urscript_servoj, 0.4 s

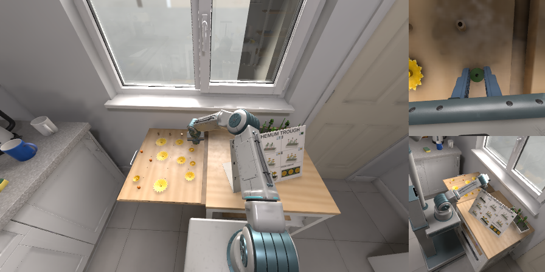R joints -1 71 40 75 -70 42 60, 695 246 -7, 29 2 -96, 9 -100 0, 23. Torso joints 536. Base. Head 3 46. Camera 4 154 769, 70 3 -72, 5 -100 0
servoj([-0.0091, 1.2407, 0.7006, 1.3063, -1.2150, 0.7341, 1.0533])
rq_move(202)
set_torso([0.536])
set_base([0.000, 0.000, 0.0000])
set_head([0.0494, 0.7981])

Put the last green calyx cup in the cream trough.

servoj([0.0558, 1.1600, 0.7546, 1.3640, -1.1890, 0.7840, 1.0369])
rq_move(255)
set_base([0.000, 0.000, -0.0001])
